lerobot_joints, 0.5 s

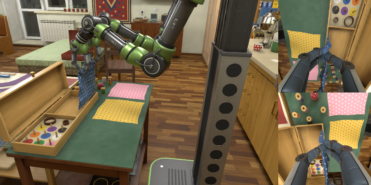R joints -16 15 105 -10 -81 -166, 584 -101 1030, 0 0 -100, -100 1 0, 0, tips 0 -5 145, 12 5 147, -12 5 146. L joints -19 16 104 -12 -81 -164, 585 76 1031, 0 0 -100, 100 -1 0, 0, tips 0 7 145, 12 -3 147, -12 -4 146. Torso joints 726. Base. Camera 178 1027 1371, 11 -90 -42, -99 -13 1
{"right_j1.pos": -15.5, "right_j2.pos": 14.6, "right_j3.pos": 105.5, "right_j4.pos": -10.2, "right_j5.pos": -81.1, "right_j6.pos": -166.0, "right_grip.pos": 0, "right_thumb_x.pos": 0.0, "right_thumb_y.pos": -5.1, "right_thumb_z.pos": 145.2, "right_index_x.pos": 11.5, "right_index_y.pos": 4.8, "right_index_z.pos": 146.7, "right_middle_x.pos": -11.5, "right_middle_y.pos": 4.6, "right_middle_z.pos": 146.2, "left_j1.pos": -18.5, "left_j2.pos": 15.9, "left_j3.pos": 103.9, "left_j4.pos": -11.6, "left_j5.pos": -81.3, "left_j6.pos": -164.4, "left_grip.pos": 0, "left_thumb_x.pos": 0.0, "left_thumb_y.pos": 6.6, "left_thumb_z.pos": 145.1, "left_index_x.pos": 11.5, "left_index_y.pos": -2.7, "left_index_z.pos": 146.9, "left_middle_x.pos": -11.5, "left_middle_y.pos": -3.8, "left_middle_z.pos": 145.7, "t1.pos": 726.1, "forward.pos": 0.0, "left.pos": 0.0, "turn_left.pos": 0.0}

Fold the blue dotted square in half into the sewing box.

{"right_j1.pos": -16.3, "right_j2.pos": 12.2, "right_j3.pos": 109.0, "right_j4.pos": -10.7, "right_j5.pos": -82.5, "right_j6.pos": -165.5, "right_grip.pos": 0, "right_thumb_x.pos": 0.0, "right_thumb_y.pos": 26.1, "right_thumb_z.pos": 124.2, "right_index_x.pos": 11.5, "right_index_y.pos": -19.9, "right_index_z.pos": 132.1, "right_middle_x.pos": -11.5, "right_middle_y.pos": -19.7, "right_middle_z.pos": 132.4, "left_j1.pos": -19.3, "left_j2.pos": 13.6, "left_j3.pos": 107.3, "left_j4.pos": -12.0, "left_j5.pos": -82.7, "left_j6.pos": -164.0, "left_grip.pos": 0, "left_thumb_x.pos": 0.0, "left_thumb_y.pos": -24.4, "left_thumb_z.pos": 124.2, "left_index_x.pos": 11.5, "left_index_y.pos": 22.4, "left_index_z.pos": 131.7, "left_middle_x.pos": -11.5, "left_middle_y.pos": 19.5, "left_middle_z.pos": 132.5, "t1.pos": 726.1, "forward.pos": 0.1, "left.pos": 0.0, "turn_left.pos": 0.0}
